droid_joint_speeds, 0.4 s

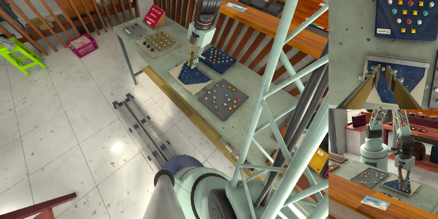R joints -32 37 102 0 41 52, 681 410 909, 0 0 -100, -34 -94 0, 21. Torso joints 48. Camera 33 243 1457, 38 24 -89, 52 -85 0

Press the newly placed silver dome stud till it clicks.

[0.00, -0.01, 0.00, 0.00, 0.00, 0.00, 1.00, 0.000]
